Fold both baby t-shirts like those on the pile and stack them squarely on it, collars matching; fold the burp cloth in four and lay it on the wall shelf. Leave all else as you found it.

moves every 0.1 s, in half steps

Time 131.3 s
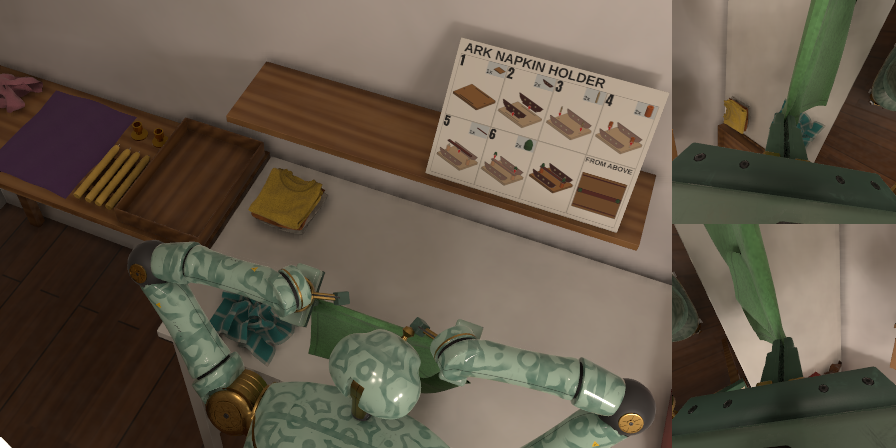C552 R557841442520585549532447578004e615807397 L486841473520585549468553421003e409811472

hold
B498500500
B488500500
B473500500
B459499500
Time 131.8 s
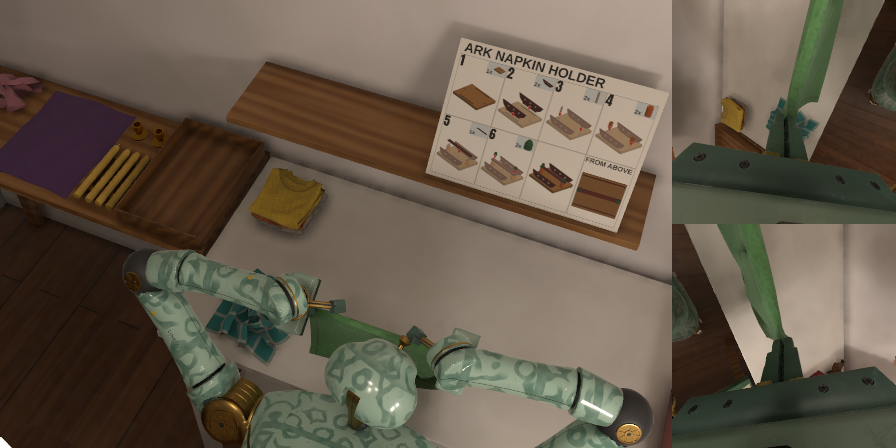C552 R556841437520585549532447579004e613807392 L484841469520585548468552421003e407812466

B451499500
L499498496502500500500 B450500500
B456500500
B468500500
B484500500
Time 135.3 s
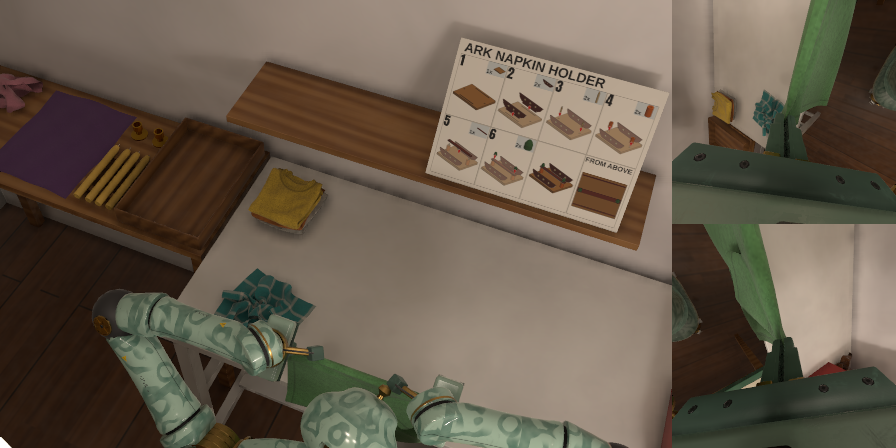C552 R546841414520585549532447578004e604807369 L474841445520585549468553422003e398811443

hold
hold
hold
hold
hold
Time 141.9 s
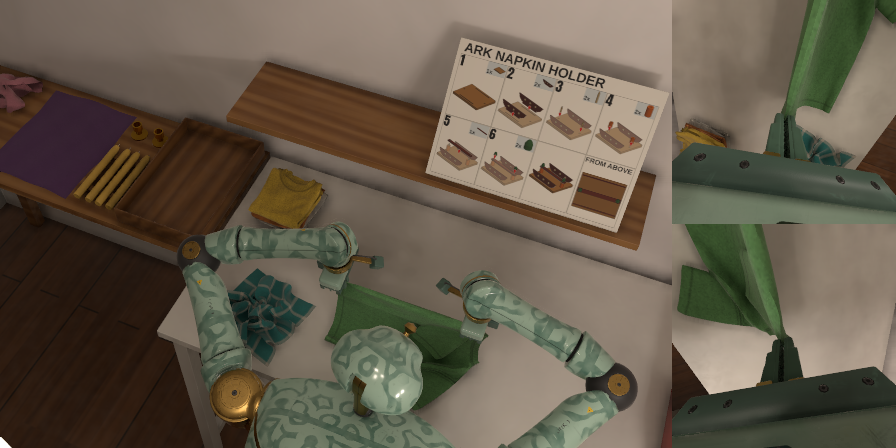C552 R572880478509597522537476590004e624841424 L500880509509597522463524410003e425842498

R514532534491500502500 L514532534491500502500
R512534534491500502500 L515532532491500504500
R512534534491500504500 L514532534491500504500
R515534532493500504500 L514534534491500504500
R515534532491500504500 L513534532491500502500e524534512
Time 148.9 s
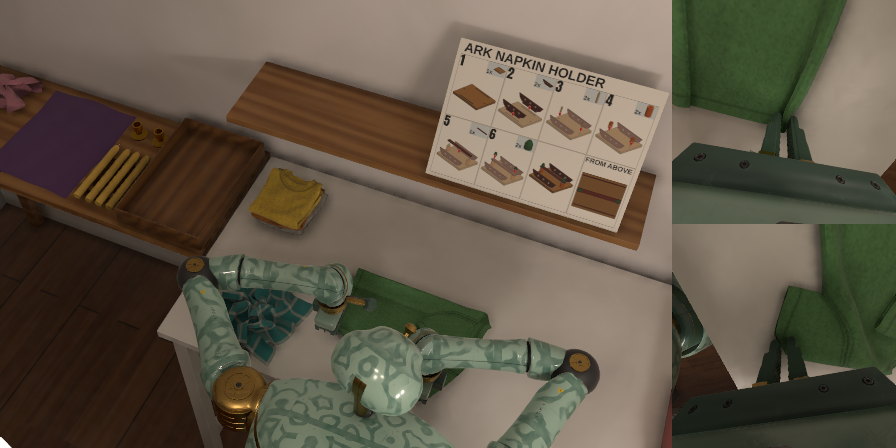C552 R544913455503600506538494592010e614855439 L496913499504599509462510408010e421861499

R503504505500500500497 L501504504500500500497
R503504505 L503504505
R503506505
hold
R501504502500500498495
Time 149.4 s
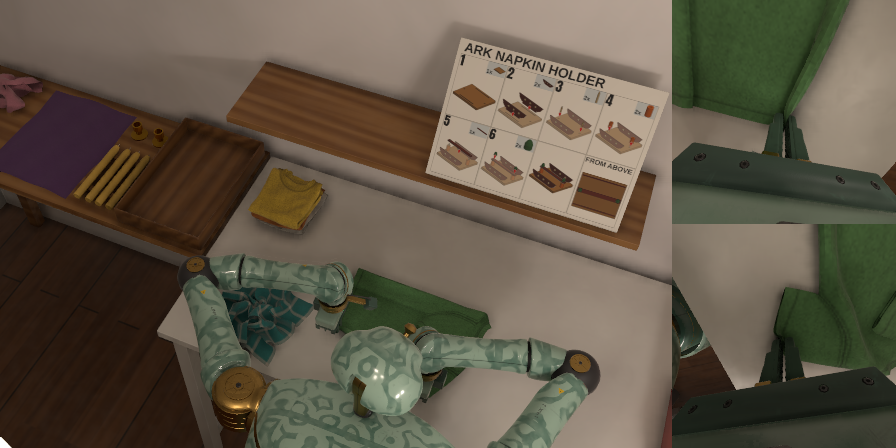C552 R544913456502600506538494592006e614855438 L496913500504599509462510408005e422861499

hold
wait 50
L500502502
R501494504498500501500 L501496502498500501500
R502482507495500503500 L501490504493500502500
R504474507495500503500 L503484505491500502495
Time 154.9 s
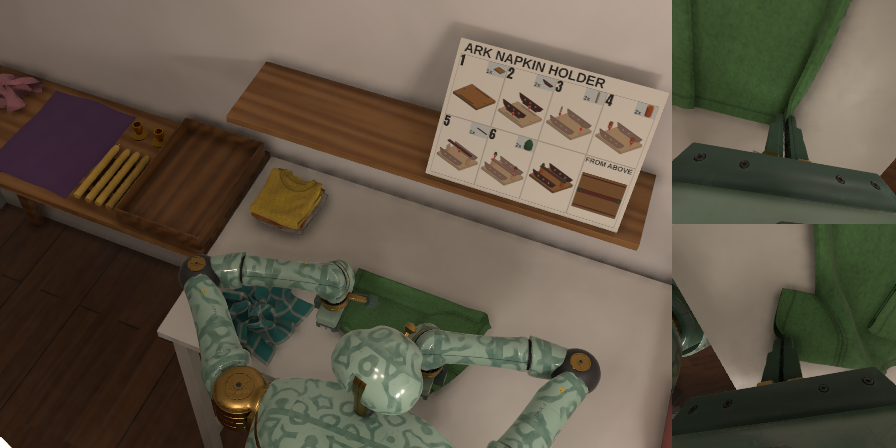C552 R545911457502600504538496592002e614854438 L496912500503600507462507408004e422860500

R502470507496500501500e503488497 L501482502491500502500
R502470509496500501500 L501482502491500504500
R502474509495500503500 L501484502493500504500
R503484505 L501490502495500503500
hold
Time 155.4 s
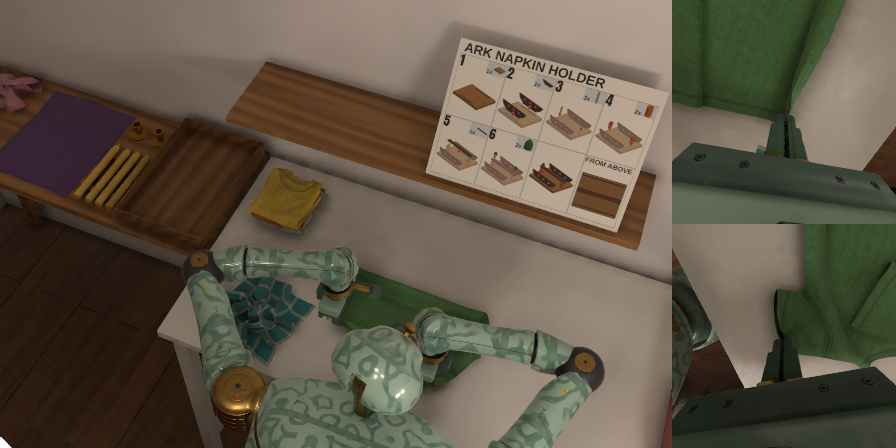C552 R545904459500600500538500592002e615851437 L497908501500600500462500407003e425857500

hold
hold
hold
R501490504498500500500 L500496500
R504480511496500501500 L501494502498500501500
R506476516 L501494504496500501500
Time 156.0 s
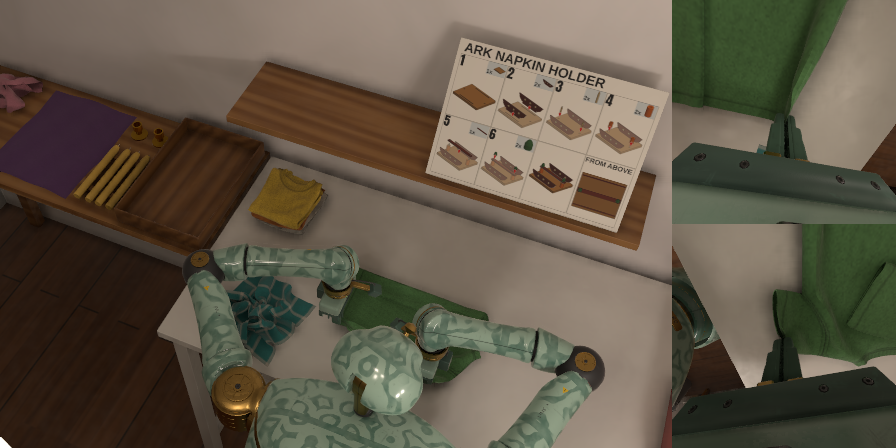C552 R546902460500600499538501592002e614849437 L497908502500600499462499407003e425857500

R508476518496498501500 L501494504495500503500
R509472523496498501500 L503492505495500503500
R512472528496500501500 L502492507495500503500
R513474532495500503500 L504492509493500502500
R515480539493500502500 L504494509493500502500
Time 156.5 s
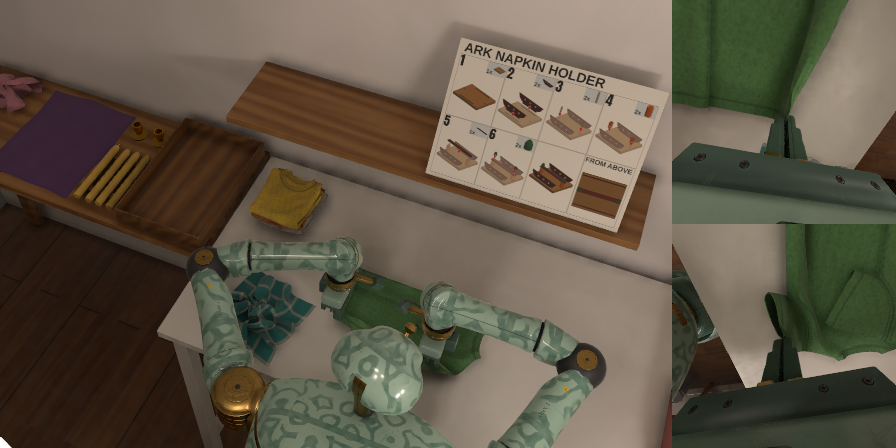C552 R549895467498600494537506593002e614846437 L498906504497600493462493408003e427856501

R518488545491500502500 L506496510491500504500
R521494550491500504500 L505498512489500504500
R523500557488500505500 L506498516486500505500
R526502562488500505500 L506500516486500507500
R526504564489500504500 L508500516486500505500
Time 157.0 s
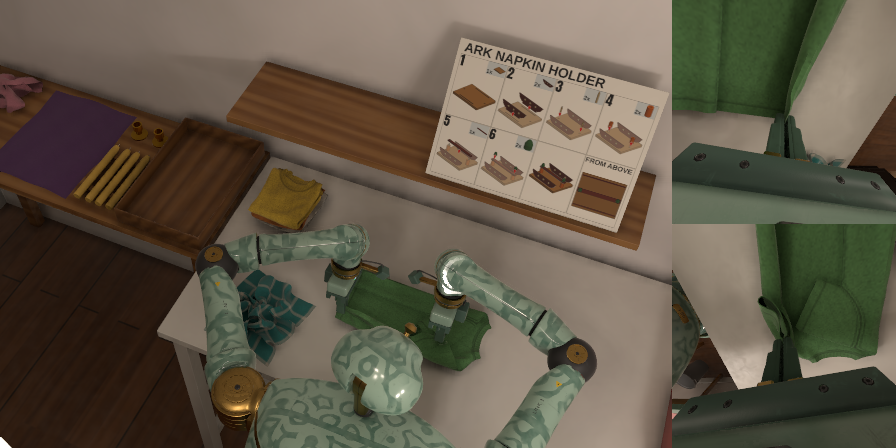C552 R554894481494599484537517591002e610847441 L499906507493598483463482409003e433855502

R524506561489500504500 L508500516486500505500
R522510555491500504500 L505500514486500505500
R519514548493502504500 L505502514488500505500
R515520539493500502500 L505504512488500505500
R515524532494500501500 L504506509490500506500
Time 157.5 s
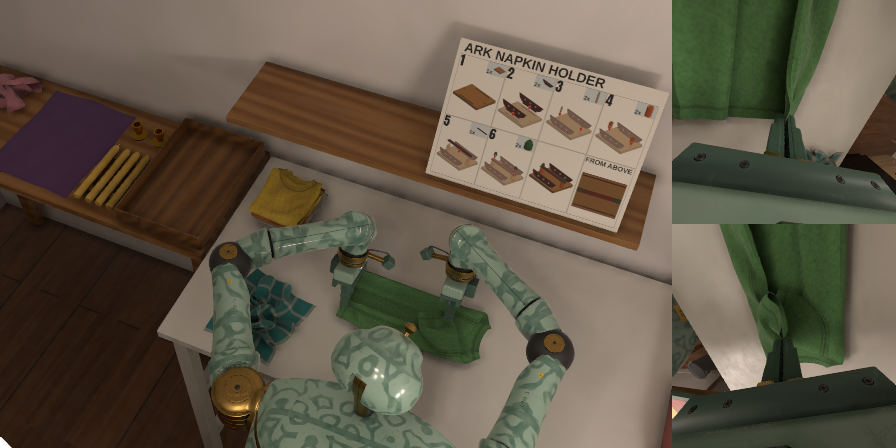C552 R561897497489596473536529589002e601850448 L501906512488595470464468412003e440855504

R512528528496500501500 L502508507491500504500
R509528523496500501500 L503508505493500502500
R507526520498500501500 L503508505493500502500
R506524516498500501500 L501506504493500502500
R505522514 L501506502495500503500
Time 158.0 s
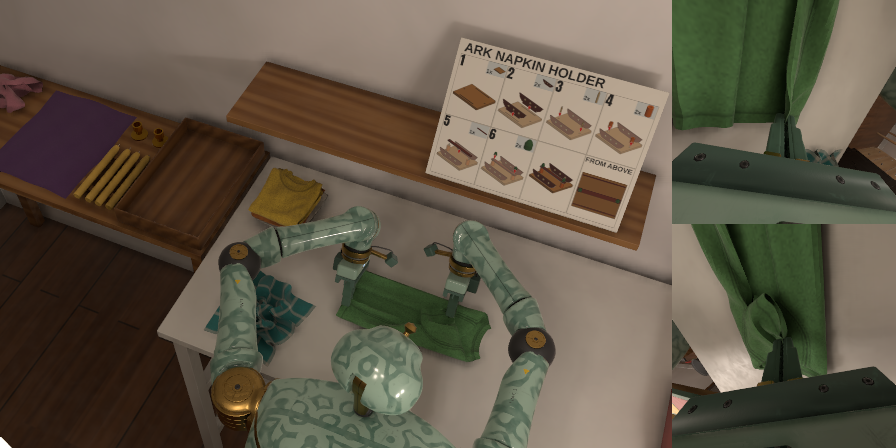C552 R563905503487594469535533587002e594855452 L502909514485592463465460415003e444856504

R504520511498500500500 L501504502496500501500
L500502500
R500502500
R500498498500500500500
hold
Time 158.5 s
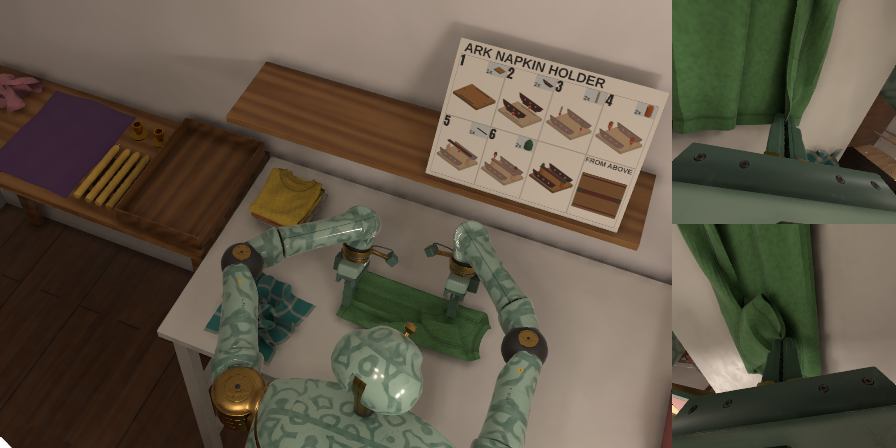C552 R564908505488594468535534587002e591857453 L502910514485591461465458416003e445856504

hold
R501500502502500500500 L501498504502500500500
R502500507504500499514 L502498507504500501514
R504498509509502496508 L504498507509500498507
R502496509514500495500 L504496507515500495503
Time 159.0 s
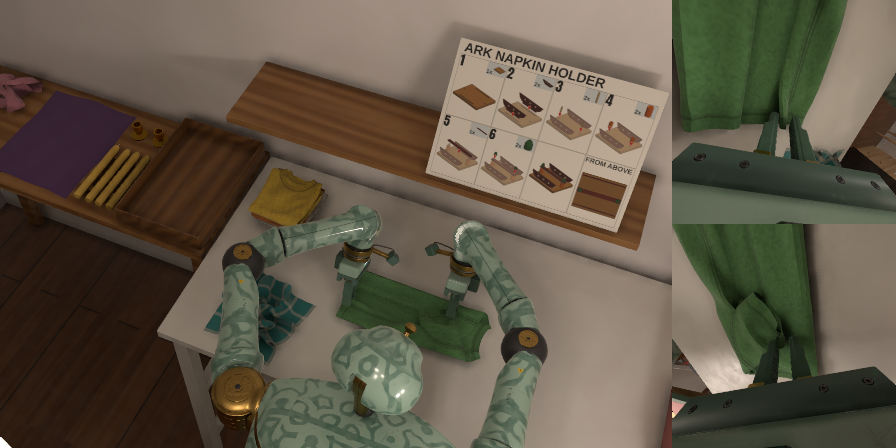C552 R564908506488595470536532588016e592857453 L502910515484592463466460415017e446856504

R504494509518500494500 L504494509521500491500
R505496512520500493506 L505494514523500489500
R506498516521500491500 L506498516525500490500
R508498518520500493500 L508498518525500490500
R507496520520500493500 L507496520525500490500
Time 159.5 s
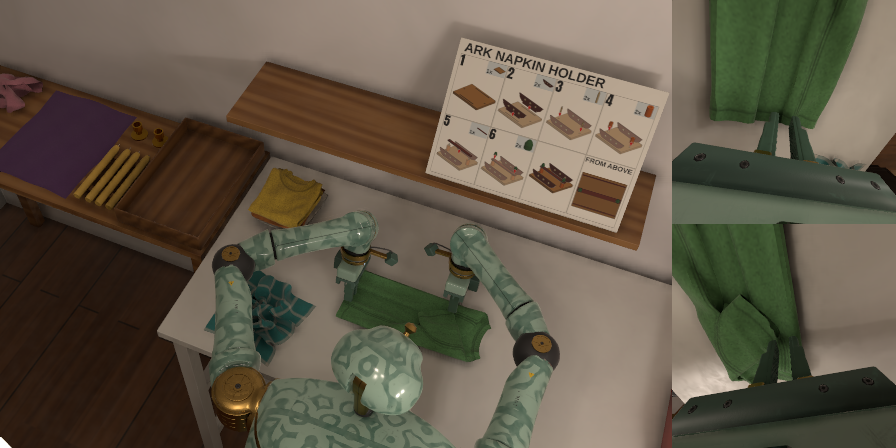C552 R566907510495599489537512592016e597857450 L504909520493599485463484409016e440857504

R510494519518500492500e512508495 L507492520523500491500
R509484514516500494500 L510482519518500492500
R508472508516500494500 L510470517514500495500
R512458495514500495500 L511454505507500498500
R518452477507500498500 L513446491
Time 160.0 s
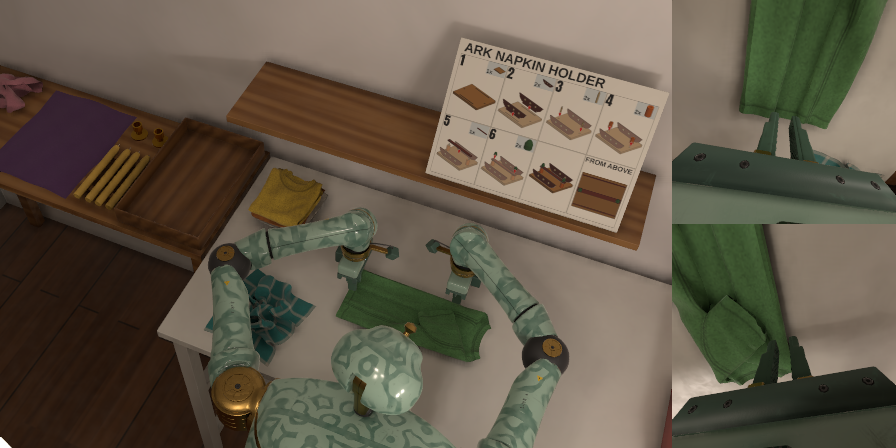C552 R568903514501600503538497593016e602856447 L507904524499600500462499407016e439855504

R523452462 L519448472
R525460457 L524456460
R518476469 L515472471
R505490487
hold
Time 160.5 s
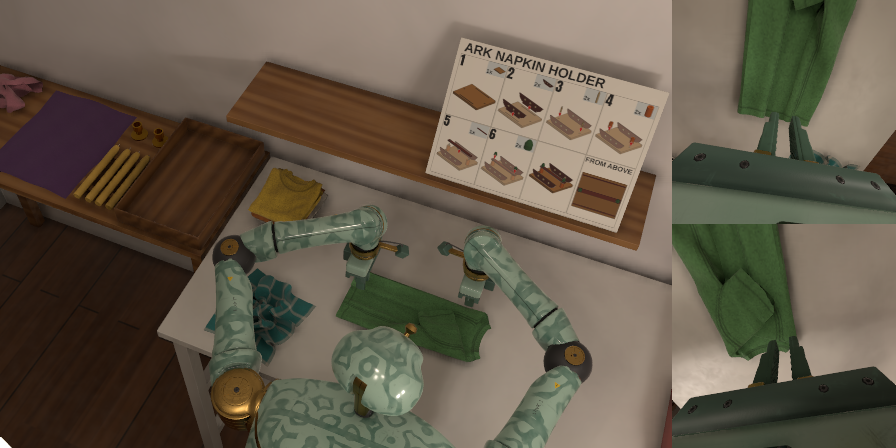C552 R574893506502600505538494592016e609850442 L511893518499600500462500407016e442848503

hold
L501498496
R501498496 L501498494 B501501500
R504500493 L504498493 B503503500
R505500487 L505498489e504506501 B504504500
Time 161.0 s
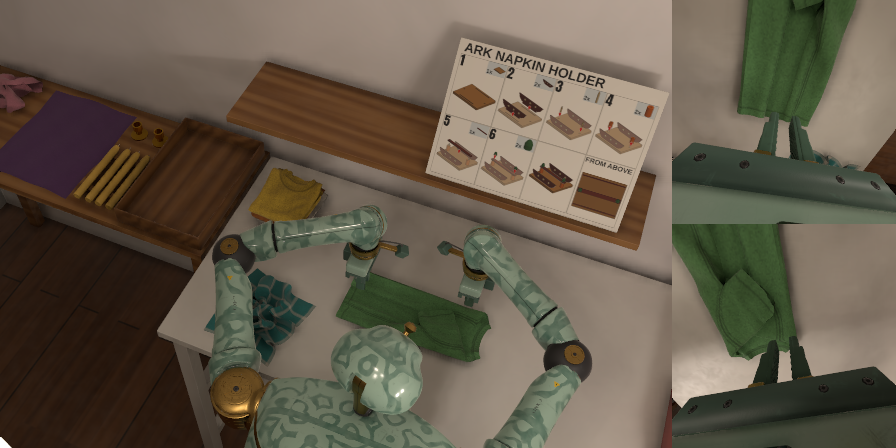C552 R574893506502600505538495592016e610850442 L511893518499600500462500407016e442848504

R508500483 L508500483 B506506500
R509498478 L509500478 B507508500
R509498478 L509500478 B508509500
R510498474 L510498474 B509510501
R513498472 L513498470 B510511501
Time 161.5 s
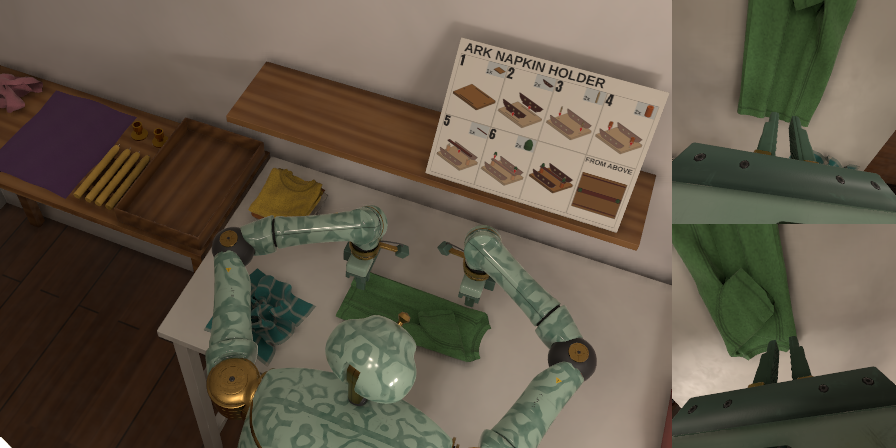C552 R574893506502600505538495592016e612850443 L511893518499600500462500407016e441848509

R513500472 L513500472 B511511500
R513500472 L513500472 B511511500
R515498473 L513498472 B510510500
R512496474 L510496474 B509510500
R510498476 L510498476 B508509501
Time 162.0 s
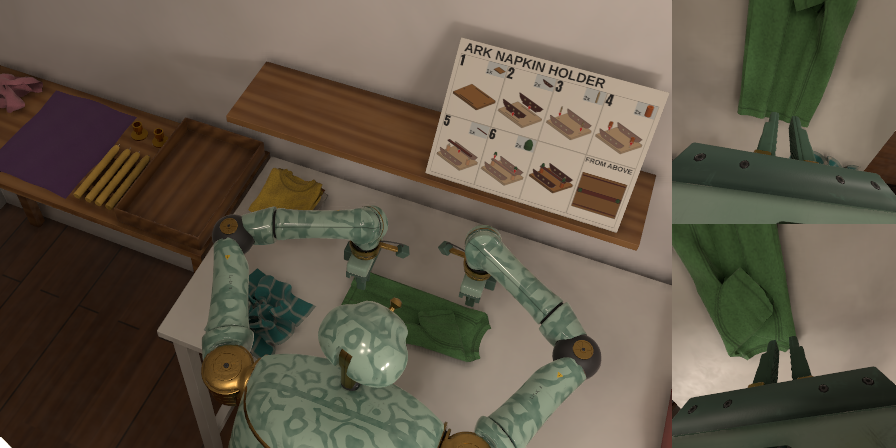C552 R574893506502600505538495593016e614850445 L512893518500600500462500407016e440847517

R507500481 L509500481 B507507501
R506500485 L508500485 B505506500
R507498489 L505498489 B504504500
R502496492
L501498496
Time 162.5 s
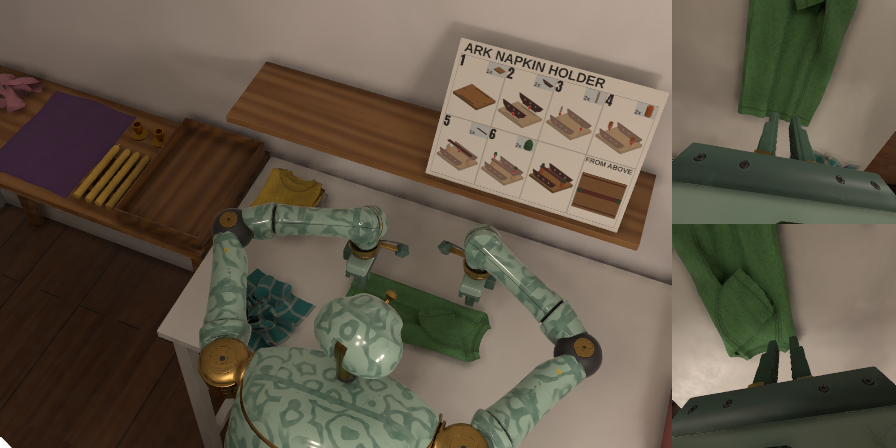C552 R574893506502600505537495593016e615850445 L512893518500600500462500407016e440846520

hold
hold
hold
R500498498500492500504 L499498496500494500500
R501498496500484500503 L498498491500488500505
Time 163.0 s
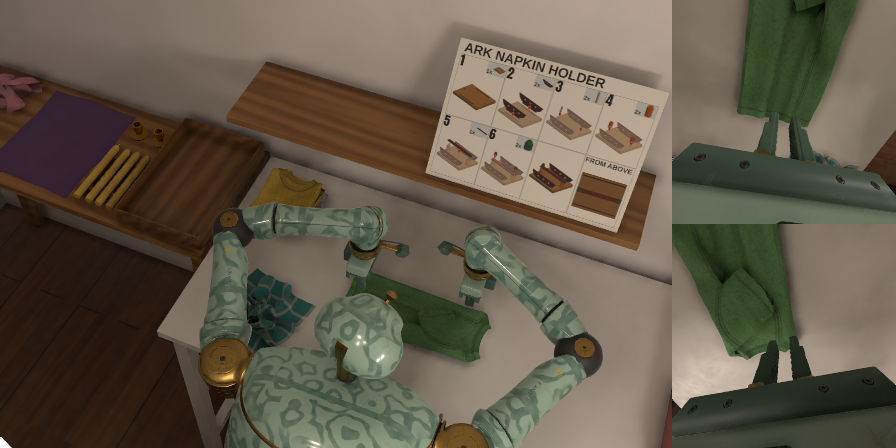C552 R574893506502600505535495593020e615850445 L512893518500600500464500407016e440846520

R501500494498476500500 L499498487500480500500
R501500494498470500500 L501500486500474500500
R503500497498466500500 L504500482500472500500
R503500497498466500504 L507498479500474500500
R501500494498466500500 L509498478500474500500
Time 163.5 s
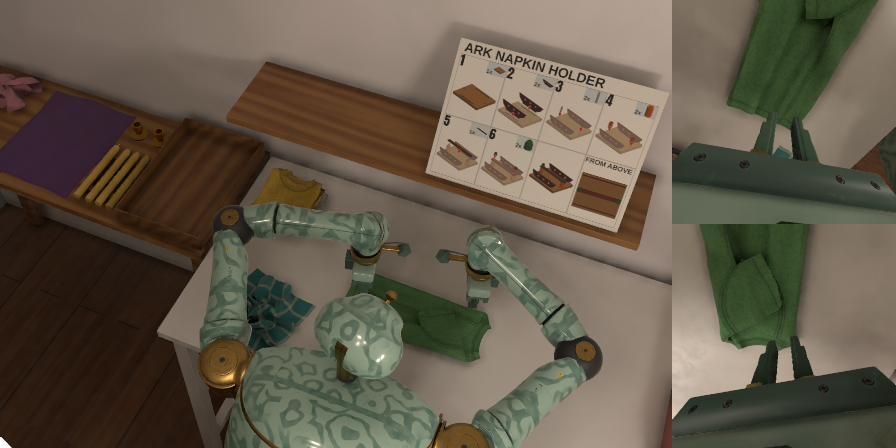C552 R575893505501600504511496599019e616852445 L512893514500600500484500401021e441842519

R501500494498466500506 L511498478500472500500
R503500497498466500500 L515498479500472500500
R505500497498466500500 L517500479500472500505
R503502497498466501500 L519500480500472500500
R503502497498466500504 L522498478500472500500
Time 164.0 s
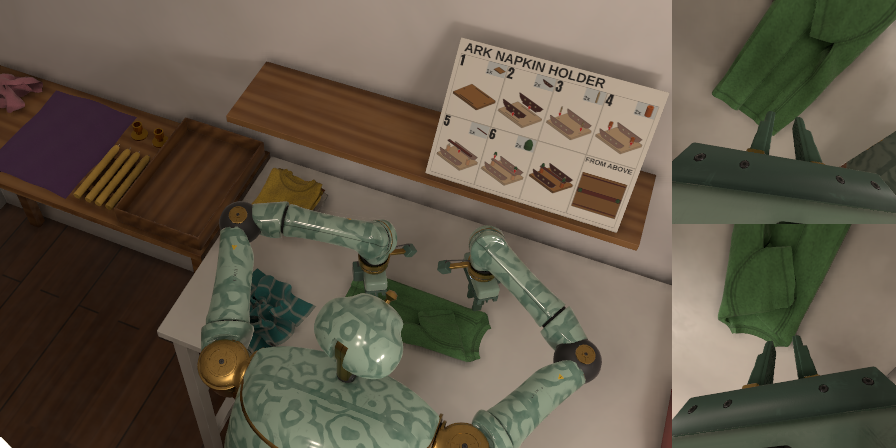C552 R576894504500600502475498597025e616856445 L517894508500600500513500401026e446838518

R503502497498466500500 L524498479500474500500
R503502497498466500500 L524498479500474500500
R503502497500468502500 L525498481500470498500
R503502497501472502500 L529500482503470497500
R504504499503472505500 L534502477505468497504
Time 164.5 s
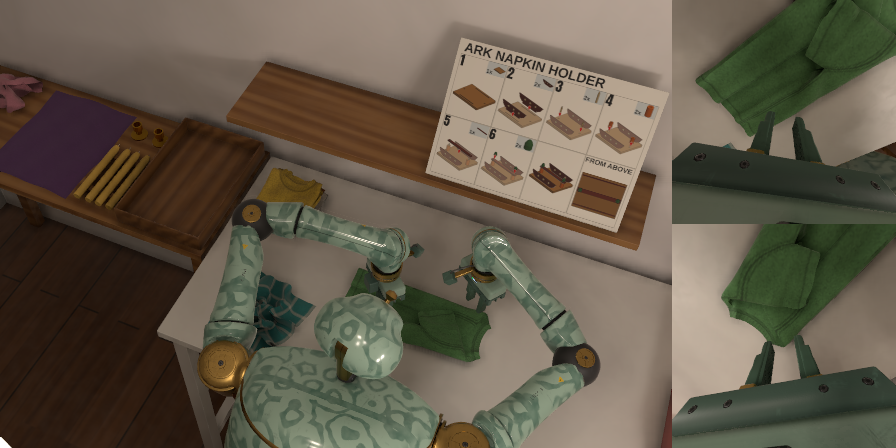C552 R577895504499600501447499585029e616859445 L524893503501600501539501408026e453833516

R506506501503474505506 L539502474505468495500
R508508502503474505500 L546502472505468495500
R507508504502474507503e501532496 L550504471505466495500
R507510504504474507500 L553506467507466496500
R507510504504474507500 L555508466507468496500
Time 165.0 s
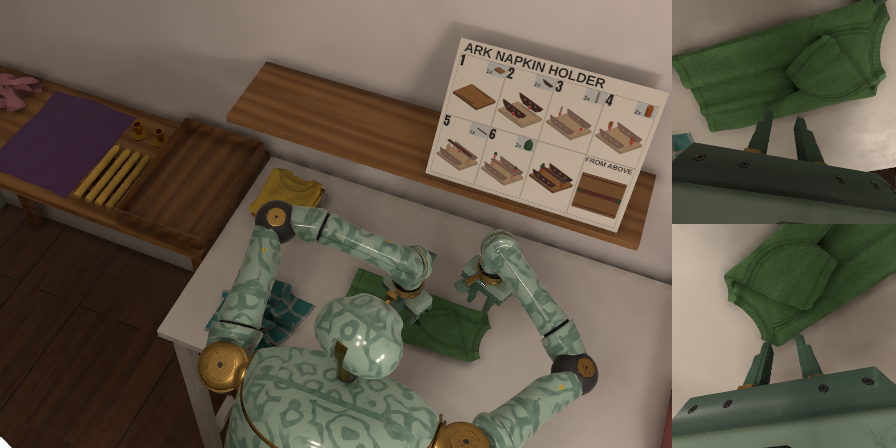C552 R579897505492600503427492568032e617866444 L537895496503600508566504425030e467828510

R507510504505474505500 L555508466505468495500
R507512504505474505500 L555508466505466495505e559496469
R505512503503474505500 L553510467507466496500e557498466
R505512503502474507505 L553510469507468496500e555492460
R503510503504474507500 L548508472506468493500
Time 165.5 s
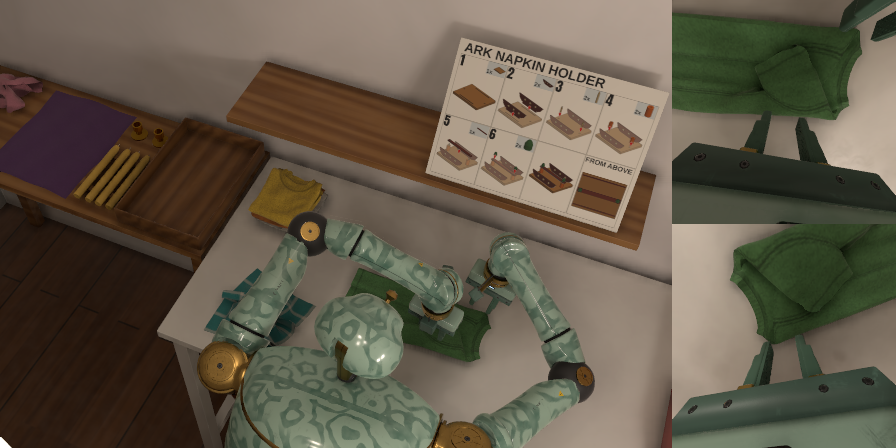C552 R581901506485599503413486548032e616873443 L552898487503599515586505450035e484825500

R502512500505478505500 L545512474505470495500
R500516500501486502497 L554524472502482499500
R500520500e500508500 L563532470500494502503e562546465
R500518500e496518499 L555532476e550558479
R500514500 L539528485e534550488
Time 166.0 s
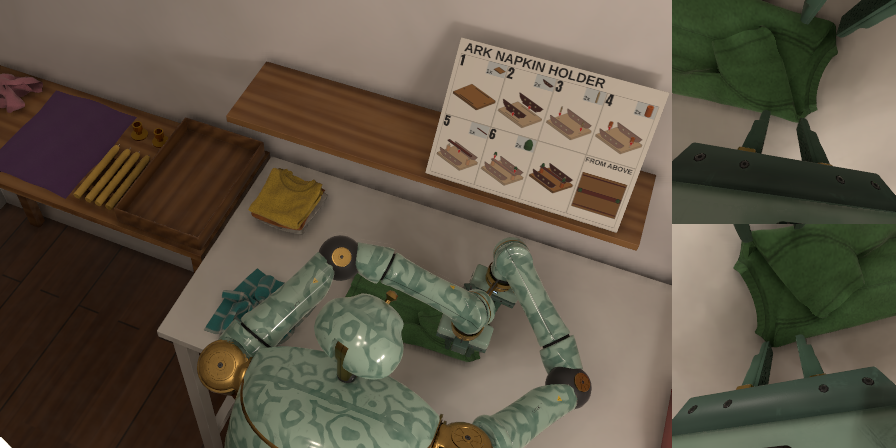C552 R581905506482598503409483538034e615878442 L567904480501599517593506464038e499833490

L518514492500502500496e515530495
hold
hold
L498500500
hold
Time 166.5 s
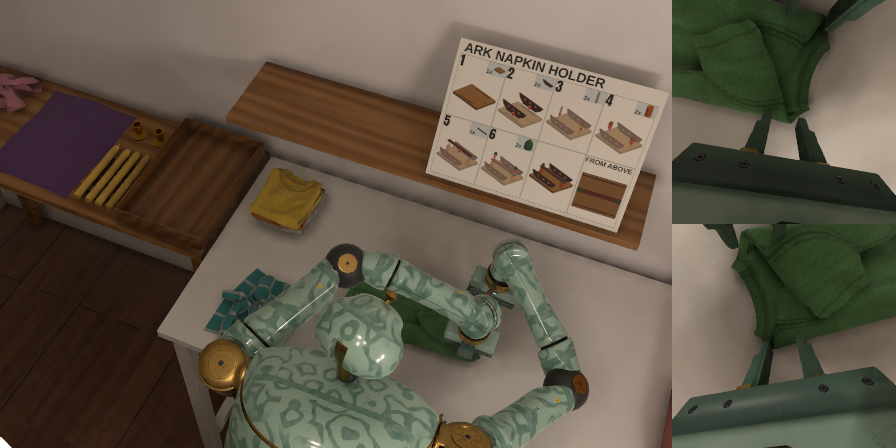C552 R581906506483598503409483538034e615879442 L570906479501599517593506463034e501837489

hold
hold
hold
R499510498 L500510500
R499522496 L501520502
R501524496 L501522502
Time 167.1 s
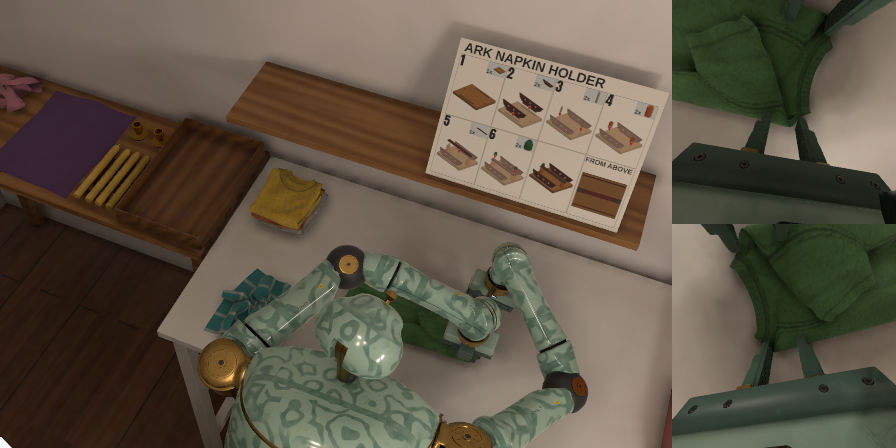C552 R581910506483598503409483538034e615881442 L570909480501599517593506463034e502839490

R501520496 L501520502499500498500
R499514498502500500500 L501514502
R500512498 L500510502
R500508498 L500508500
L500506500
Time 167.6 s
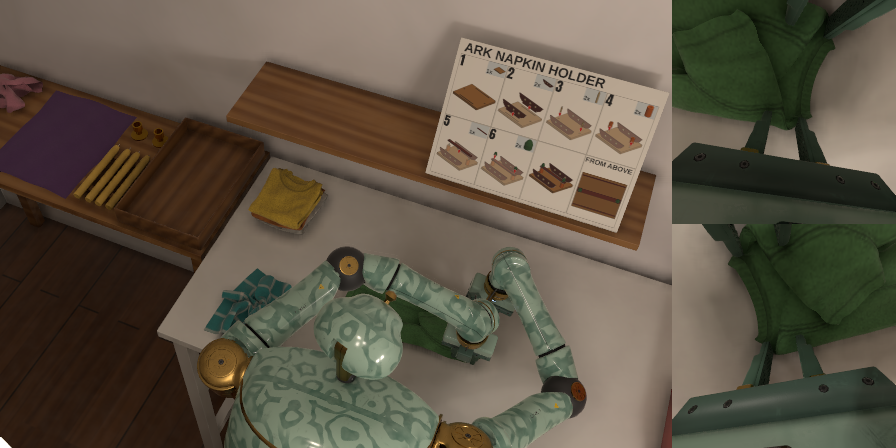C552 R581912506482598504409482537034e615884440 L570912480502599516593504463034e502841491

R498510500 L498506501
R496510501500502500494 L496504501500500500493
R494510501 L495504503
R494508501500500502495 L495506503500500500490
R493508502 L495506503
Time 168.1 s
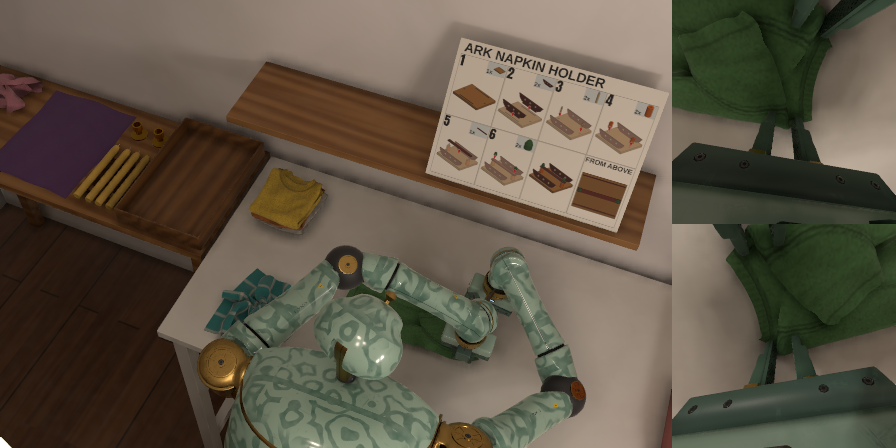C552 R581912506483598504409483538023e615884441 L569912481502599517593505463023e501841491

R493508502500500502493 L495506503500500500493
R491508502 L495506503
R493506502502500500494 L495506503500500500493
R493506502 L495506503
R493506502500500500496 L495506503500500500495
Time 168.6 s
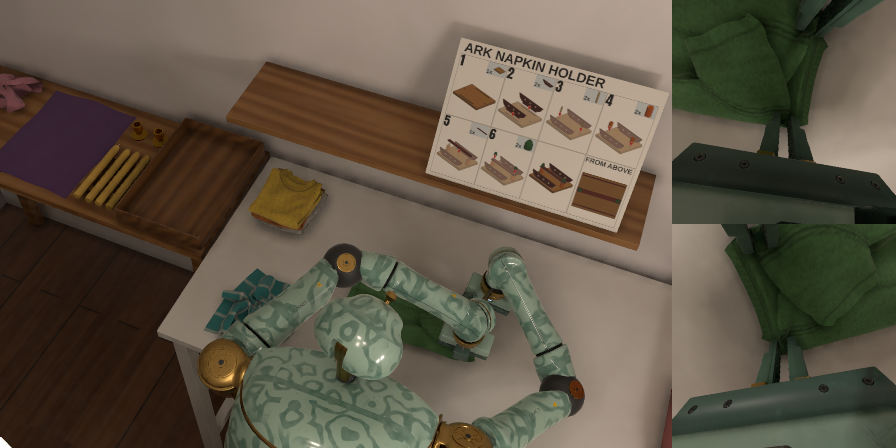C552 R580912506483598504409483538012e614884441 L568912481502599517593505463012e500840492

R493506502 L495506503
L495506503
R496504501
hold
hold
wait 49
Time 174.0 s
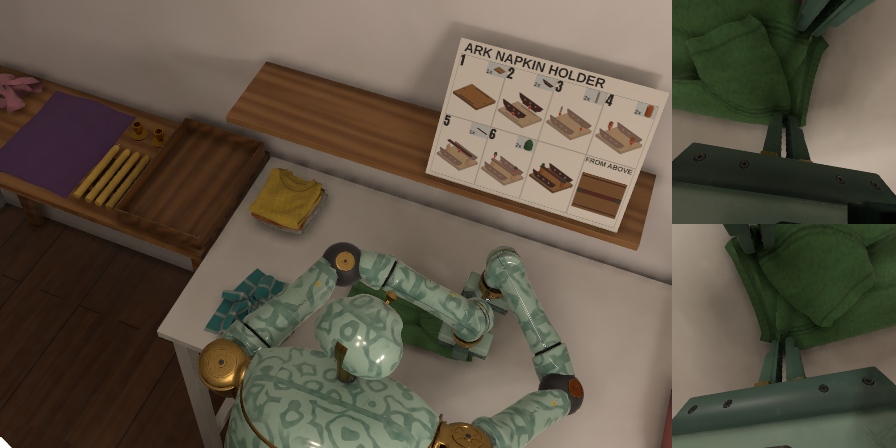C552 R579912507483598504409483538007e614884442 L568912481502599517593504463007e500840493

R496496501 L495498503
R491482504500500498500 L489482504
R488468505501500496500 L487468503
R489460504503500497495 L487460503
R489460504503500497500 L487462501502500500495
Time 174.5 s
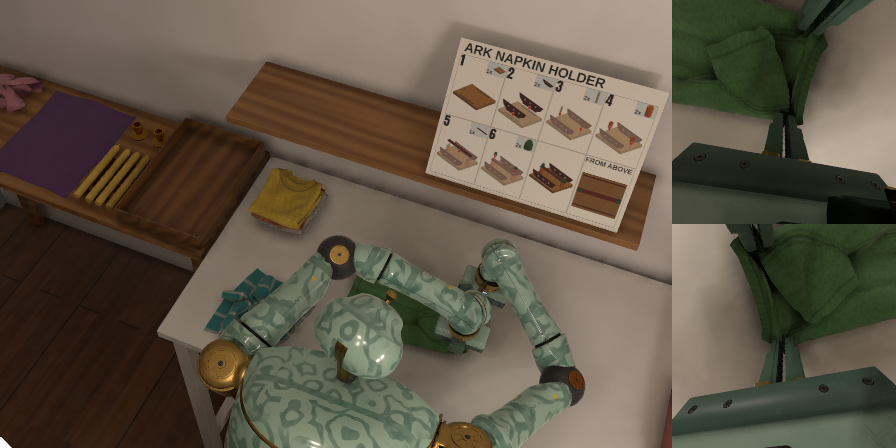C552 R576906508485599505409484538004e614879444 L565905482502599517593505463005e497836494

R488462505501500496500 L489464504
R491470504501500496500 L491470502
R496484501
hold
hold
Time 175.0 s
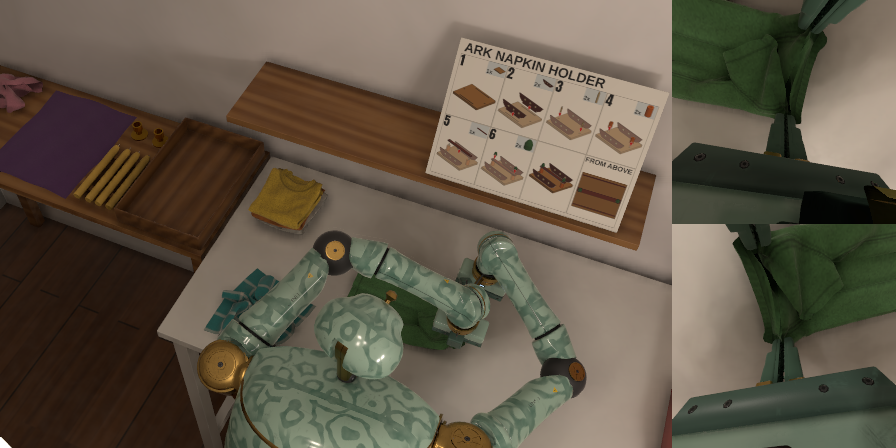C552 R575901509487599506408486538004e613874446 L564901483502598518593505463002e495832494

hold
hold
hold
R493488502 L493488502500500498500
R486476505501500496500 L486476505
R480470506501500494500 L480470506501500496500
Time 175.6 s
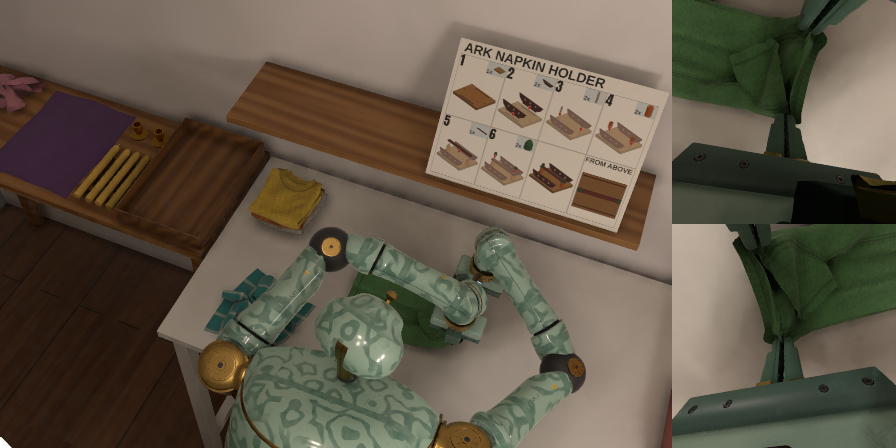C552 R573898509489599506408487538004e613872448 L562898484503598518593504463002e493830495

R478468505501500496500 L478470505
R477468509501500496500 L478468507500500498500
R472466512501500494500 L473466510501500496500
R466464514500498492500 L466466512
R461466515500500490500 L460466513501500496500
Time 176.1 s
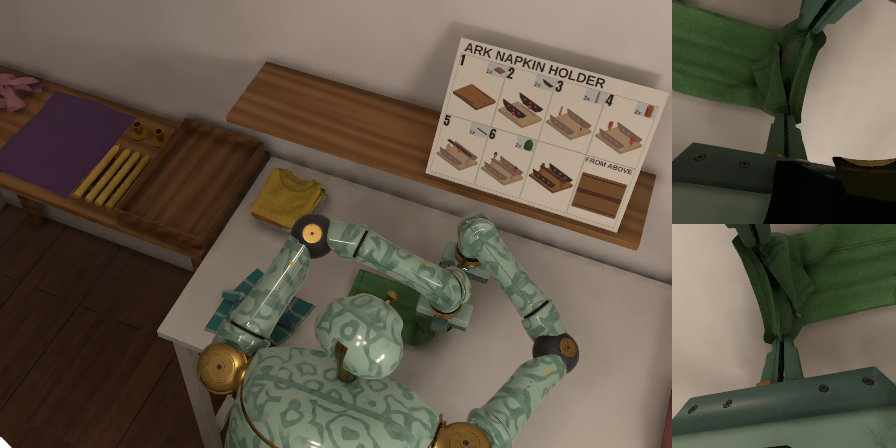C552 R565889513495600506407493537004e608862454 L554889486507598519593501463002e484823498

R455470518502500490500e466454531 L453470517502502492500
R445474522502500490500 L446474520500502490500
R436476528503500488500 L439478524499502487500
R431480531501500486500 L431480529500504484500
R429486530501502486500 L427488530500504484500
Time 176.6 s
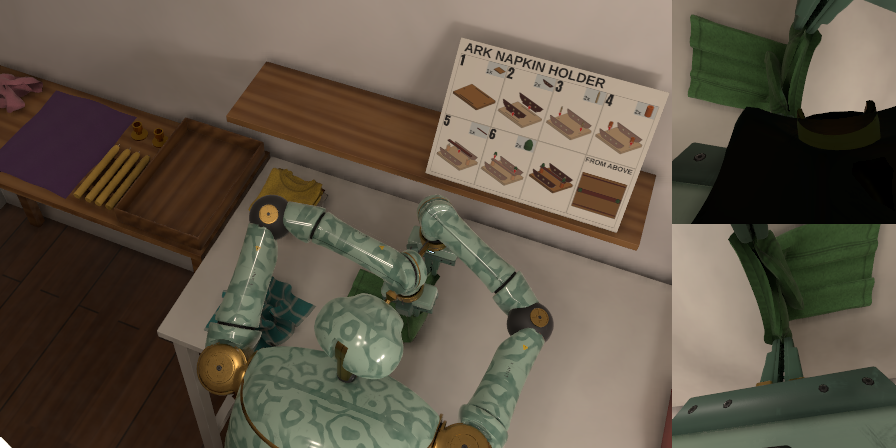C552 R549883520506600507407503538004e594851464 L538883493520596519591489460002e463820507

R427494530503502486500 L425496529497504485500
R427506530503500488500 L427506530497504485500
R428514528501500488500 L429516528497504487500
R434520527501502488500 L436522526495504486500
R441522523500502490500 L443524523495504486500
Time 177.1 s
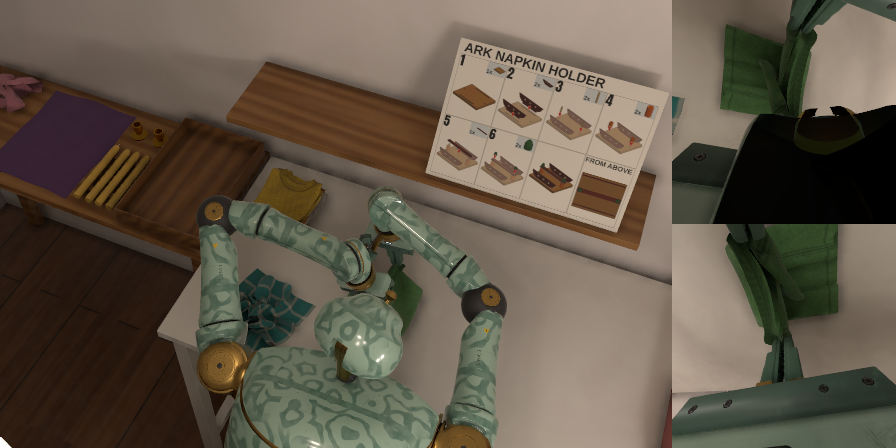C552 R530886528518598506409514539004e572848473 L519886501534593515587475457002e434829515

R450526519502500492500 L452526519496502489500
R459530515504500493500 L459528515498502493500
R468532513503500495500 L468532513498502493500
R472532512501500496500 L472532512498502493500
R475532509501500496500 L477532509498502493500
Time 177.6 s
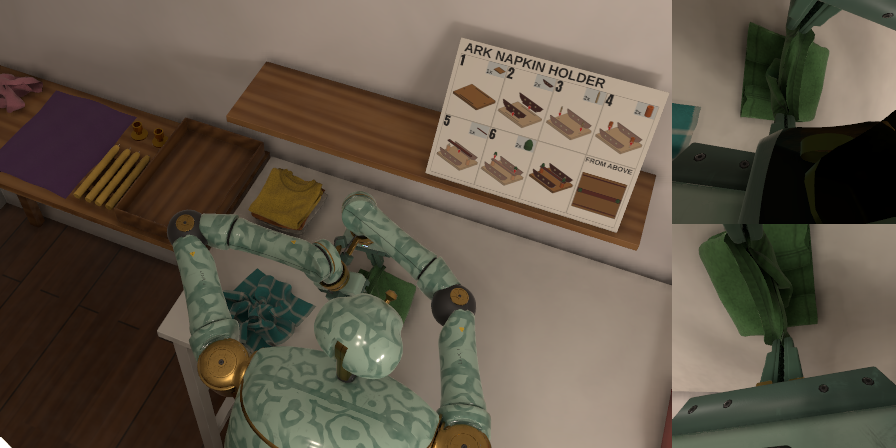C552 R520895532523597507410519540004e557852475 L509895505542590512584467456002e417841515

R480530507 L482530506499502496500
R484528506503500497500 L484528506499502496500
R488524505 L486524505
R491514502500500498500 L491514502499500498500
hold
